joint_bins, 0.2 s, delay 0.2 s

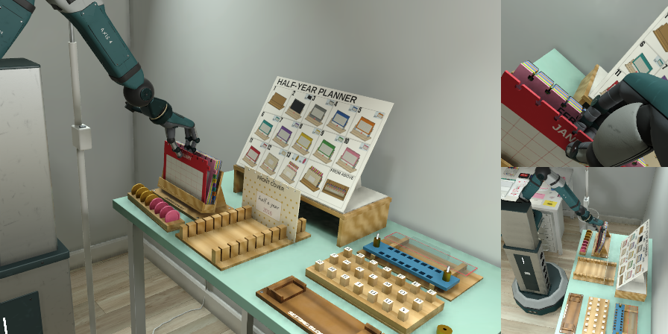R joints 90 27 119 -11 2, 81 -556 160, 2 -14 -99, -2 -99 14, 8, tips 15 36 124, 21 59 125, 5 59 124. Torso joints 674. Base. Camera -1031 168 603, 70 -62 -34, -65 -76 5

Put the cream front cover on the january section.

128 123 124 137 128 33 128 129 128 128 127 128 128 128 128 128 128 128 128
